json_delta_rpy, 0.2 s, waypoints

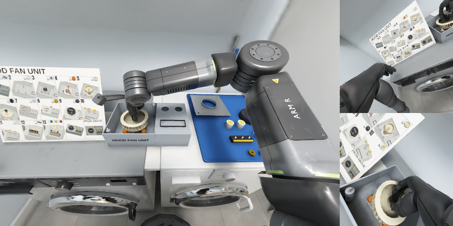R 532 -20 88, 0 0 -100, 100 9 0, 19, tips 15 30 124, 24 64 126, 6 64 125, -10 42 56, -22 42 51. L 332 421 204, 0 0 -100, -100 9 0, 96, tips 15 12 123, 21 -106 124, 4 -106 125, -13 -107 122, -28 -104 102. Base. Head -20 35. Camera 142 -29 445, 69 -28 -67, -34 -94 5

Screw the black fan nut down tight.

{"right": {"position": {"x": -0.4, "y": 0.4, "z": 0.0}, "rotation": {"roll": -0.1, "pitch": 0.0, "yaw": -31.0}, "grip": 0.05, "thumb": {"thumb_x": 2.6, "thumb_y": 10.0, "thumb_z": -2.1}, "index": {"index_x": -1.1, "index_y": -5.1, "index_z": -1.7}, "middle": {"middle_x": 0.7, "middle_y": -4.0, "middle_z": -1.1}, "ring": {"ring_x": 0.1, "ring_y": 1.4, "ring_z": -0.7}, "little": {"little_x": 0.7, "little_y": -0.9, "little_z": 0.7}}, "left": {"position": {"x": -0.2, "y": 0.4, "z": -0.3}}, "base": {"forward": 0.0, "left": -0.1, "turn_left": 0.0}}
